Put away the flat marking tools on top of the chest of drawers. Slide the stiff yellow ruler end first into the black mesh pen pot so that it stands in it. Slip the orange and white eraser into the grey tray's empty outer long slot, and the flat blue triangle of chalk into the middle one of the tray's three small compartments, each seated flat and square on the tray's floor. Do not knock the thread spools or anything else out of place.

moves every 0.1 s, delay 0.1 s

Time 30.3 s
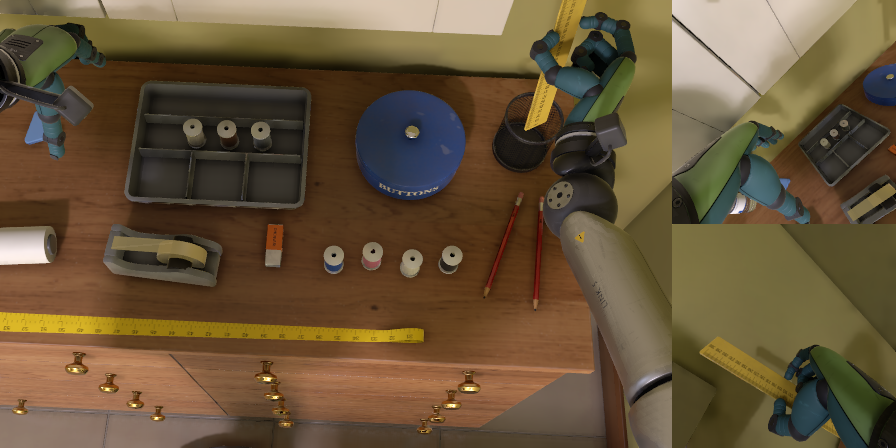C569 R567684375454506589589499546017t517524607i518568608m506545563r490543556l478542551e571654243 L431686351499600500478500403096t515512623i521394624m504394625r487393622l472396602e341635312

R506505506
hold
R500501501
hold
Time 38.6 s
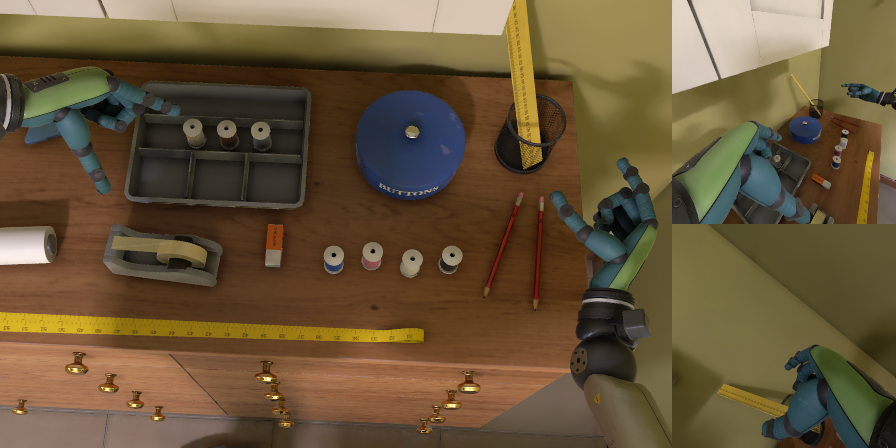C569 R581718341454495589589497546055t515499625i515595626m506544574r490540566l479539560e582679217 L447698343548584475437514424072t515512623i515394624m506457574r490460566l479461560e338701307

L505515500495497503500e507508503
L507519499493496504500e509511504
L508522499492495504500e511511505
L510526498491495505500e513512506
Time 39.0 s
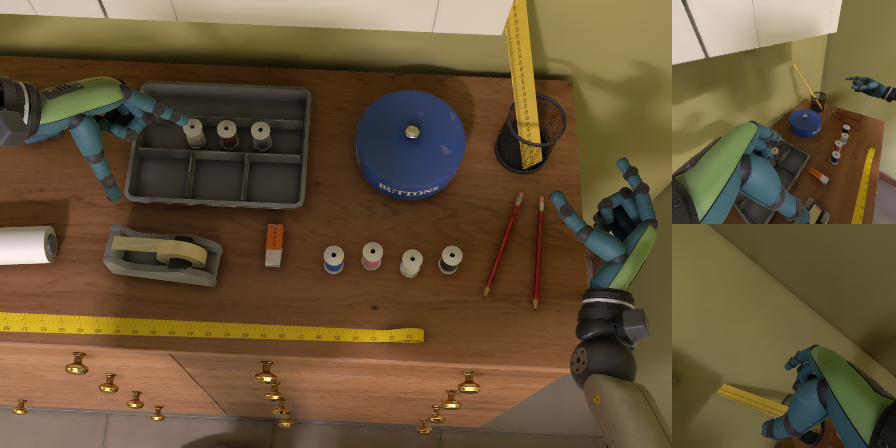C569 R581718341454495589589497546055t515499625i515595626m506544574r490540566l479539560e582679217 L449704343546584470439505421072t515512623i515394624m506457574r490460566l479461560e340703309

L513529496490495507500e516513509
L515531494490494508500e519514511
L517532493491494509500
L519533491492494510500
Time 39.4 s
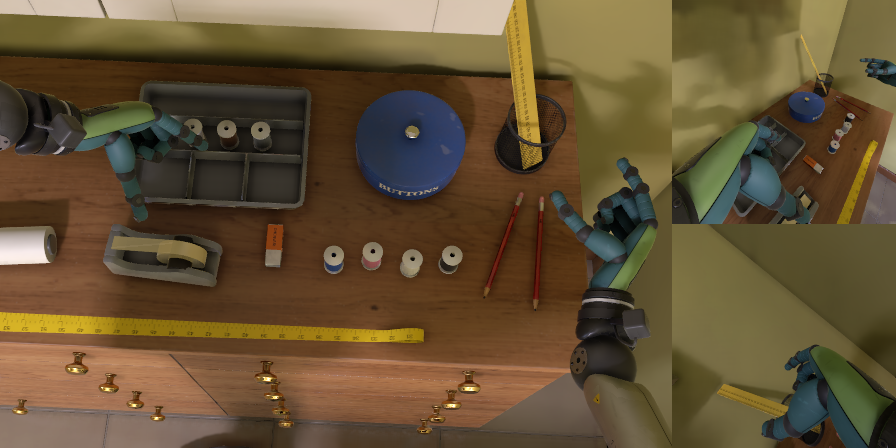C569 R581718341454496589589497546055t515499625i515595626m506544574r490540566l479539560e582679217 L454717341541583462447488416072t515512623i515394624m506457574r490460566l479461560e347709312

L521533489493494511500e527512515
L522531488495494512500e529509516
L522529487497494513500e531507517
L522528487499494513500e532505517
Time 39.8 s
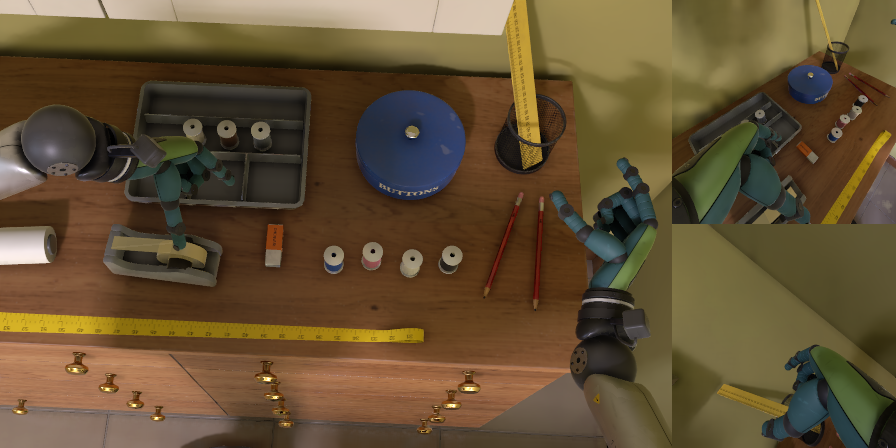C569 R581718341454496589589497546055t515499625i515595626m506544574r490540566l479539560e582679217 L462731336531584456458471414072t515512623i515394624m506457574r490460566l479461560e358714318

L521526487501493513500e533503517
L519523488503493513500e533500517
L517520489506494512500e533497516
L516517491508494511500e532495516
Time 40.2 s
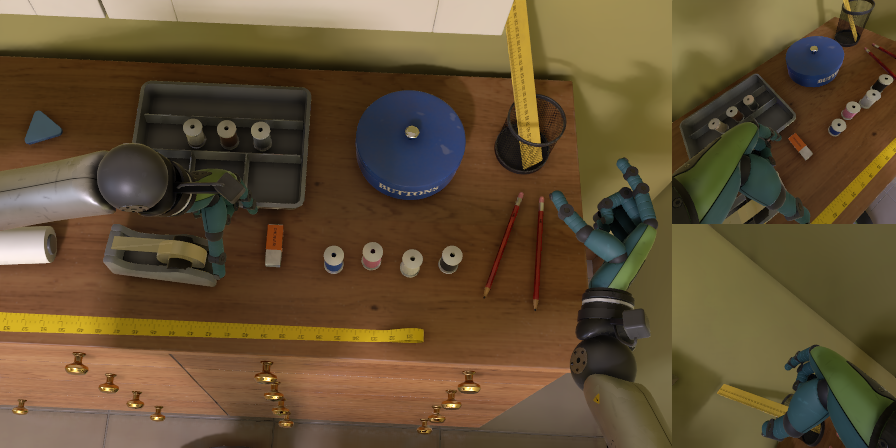C569 R581718341454496589589497546055t515499625i515595626m506544574r490540566l479539560e582679217 L471742331519589459473465410072t515512623i515394624m506457574r490460566l479461560e373716326

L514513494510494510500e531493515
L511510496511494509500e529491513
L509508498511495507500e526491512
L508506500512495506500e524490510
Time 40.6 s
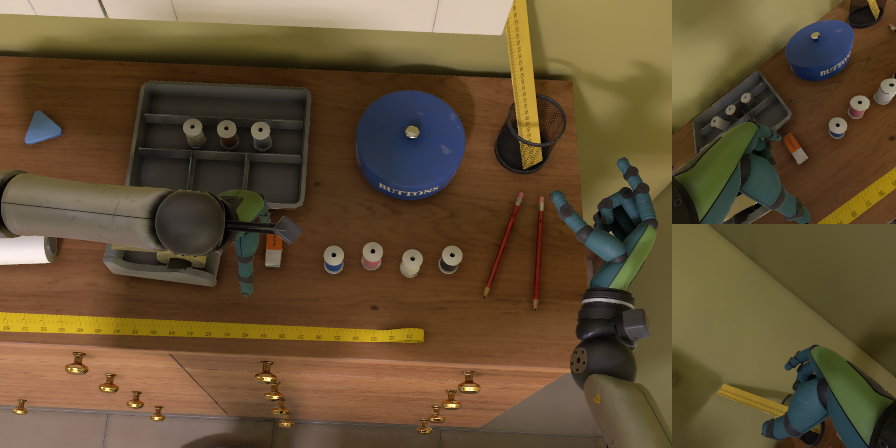C569 R581718341454495589589497546055t515499625i515595626m506544574r490540566l479539560e582679217 L476748329508596474486475404072t515512623i515394624m506457574r490460566l479461560e386713332

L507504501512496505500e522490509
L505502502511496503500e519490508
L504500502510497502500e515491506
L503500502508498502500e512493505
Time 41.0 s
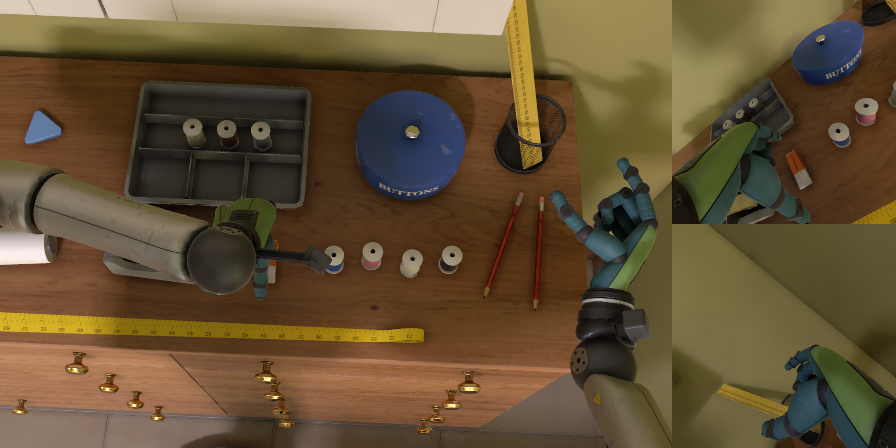C569 R581718341454495589589497546055t515499625i515595626m506544574r490540566l479539560e582679217 L479750330502600491494491401072t515512623i515394624m506457574r490460566l479461560e395708336

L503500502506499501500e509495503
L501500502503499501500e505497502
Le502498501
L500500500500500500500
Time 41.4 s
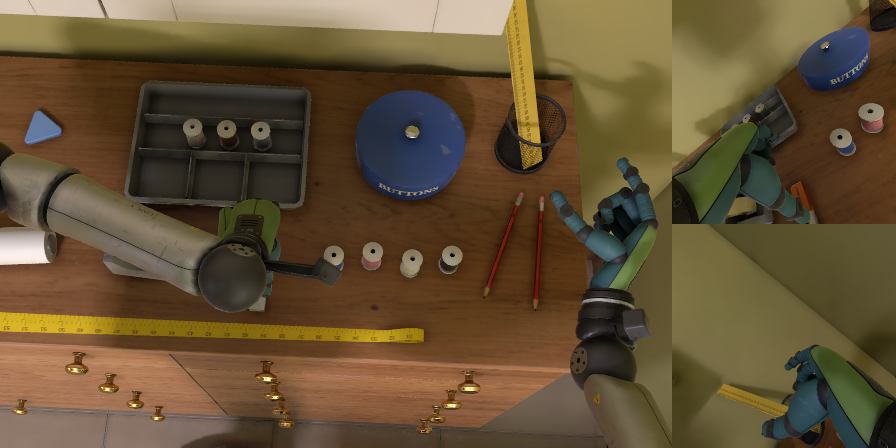C569 R581718341454495589589497546055t515499625i515595626m506544574r490540566l479539560e582679217 L480750331500600501496501400072t515512623i515394624m506457574r490460566l479461560e399706338

hold
hold
L500499499t500499500i500501500
L499498498t500494502i500506502
L498497496t500491501i500509501
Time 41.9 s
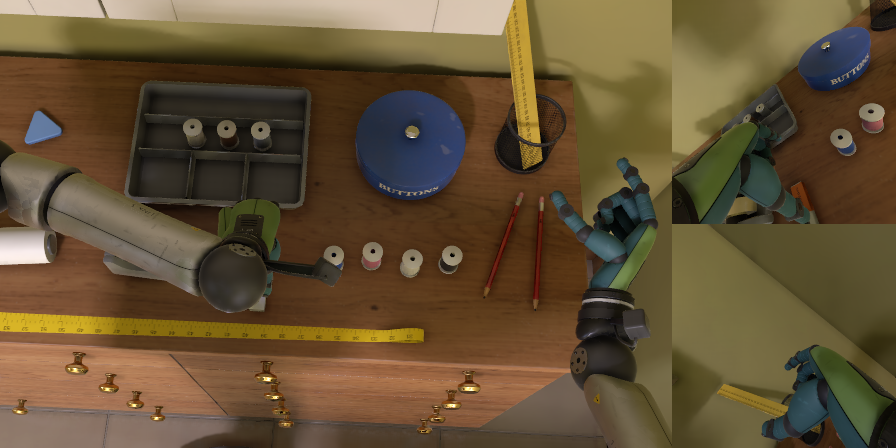C569 R581718341454495589589497546055t515499625i515595626m506544574r490540566l479539560e582679217 L480750331500600501496501400070t515511623i515396624m506457574r490460566l479461560e400706338

L497496493t500492501i500508501
L497497490500501500500i500505500
L496500488t500496500i500504500
L496503487500501500500t500498500i500501500
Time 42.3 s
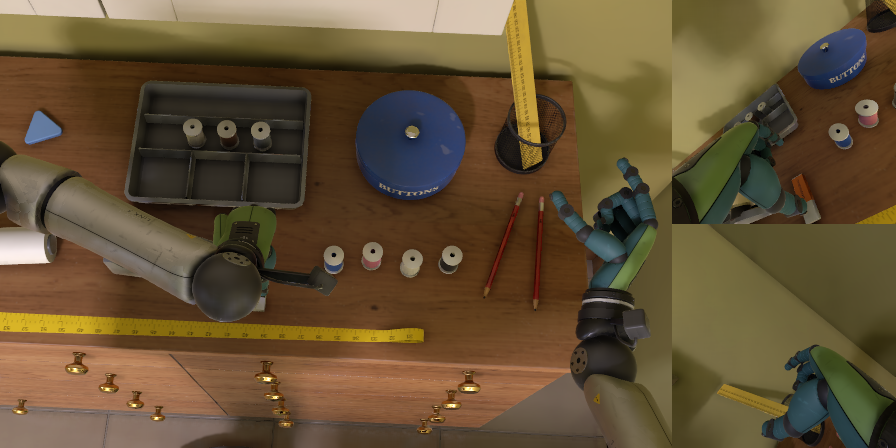C569 R581718341454495589589497546055t515499625i515595626m506544574r490540566l479539560e582679217 L479749328500600501495501400056t515502625i515405625m506457574r490460566l479461560e400706338

L496504487t500491501i500509501m500500499r500499499l500500499
L496505488500501500500t500499500i500501500m500499500l500499500
L496507489t500495500i500505500
L497508491500501500500t500487500i500512500m500500497r500500497l500500498
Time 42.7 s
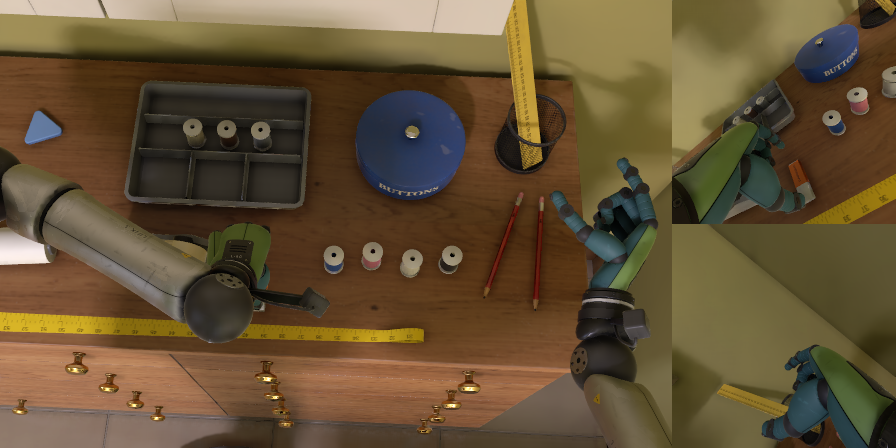C569 R581718341454495589589497546055t515499625i515595626m506544574r490540566l479539560e582679217 L477751322501600501494501400049t515497625i515410626m506456574r490459566l479461559e400708337

L498508493t500501500i500498500m500501500r500500501l500501500
L499506496m500500501
Lt500508499m500500502
L500501500
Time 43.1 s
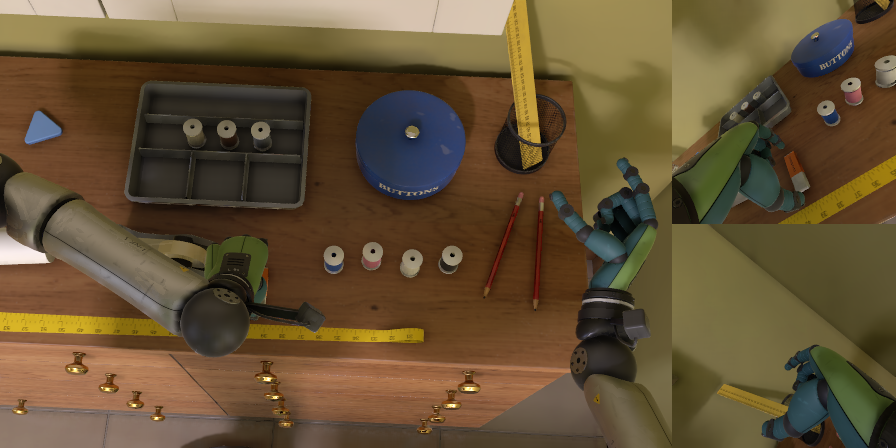C569 R581718341454495589589497546055t515499625i515595626m506544574r490540566l479539560e582679217 L476753320500600501493501400048t515496625i515410626m506456574r490460566l479461559e400711335

hold
hold
L499501500
L499502500
L499504501
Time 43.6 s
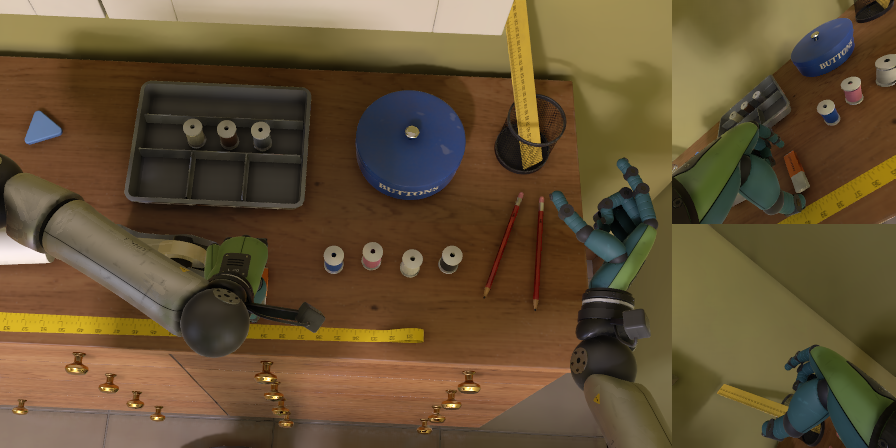C569 R581718341454495589589497546055t515499625i515595626m506544574r490540566l479539560e582679217 L476754320500600501493501400050t515498624i515409626m506456574r490459566l479461559e399711335

L500505501500499501500
L500505501
L500505501e500499501
L499505501e499498501
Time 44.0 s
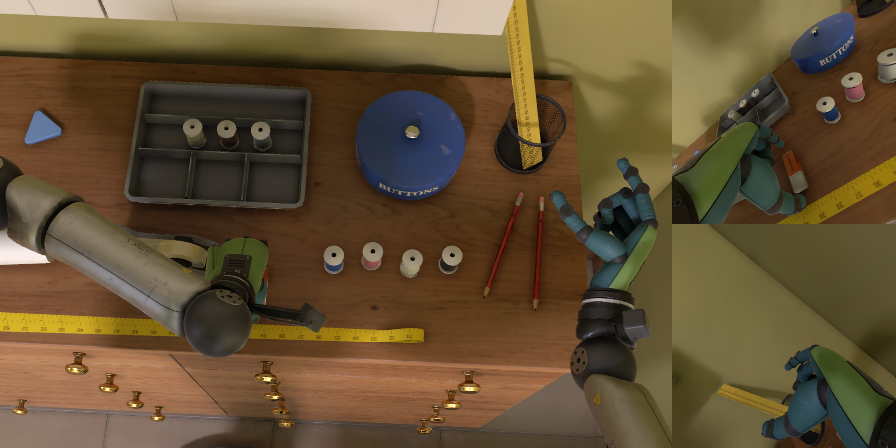C569 R581718341454495589589497546055t515499625i515595626m506544574r490540566l479539560e582679217 L476756320499600501494501400051t515498624i515409626m506456574r490459566l479461559e399711335

L499505500
L500505500
L500505500
L500505500
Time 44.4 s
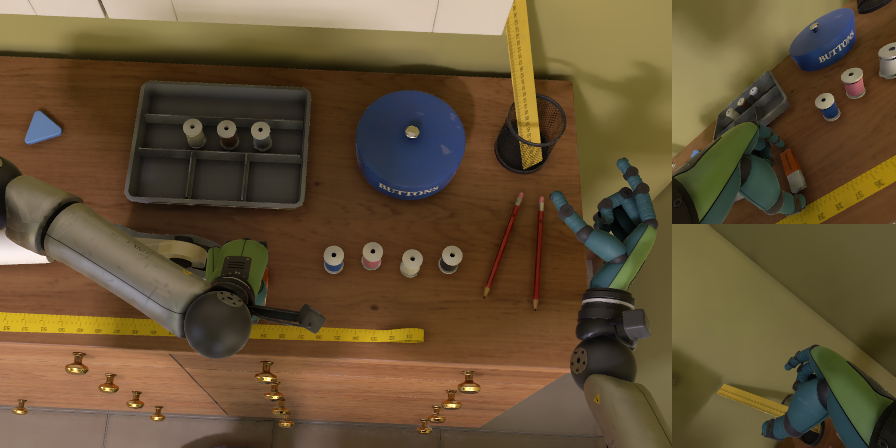C569 R581718341454495589589497546055t515499625i515595626m506544574r490540566l479539560e582679217 L476758320499600501494501400051t515498624i515409626m506456574r490459566l479461559e399711335

L500505500
L500505500
L500505500
L500500500
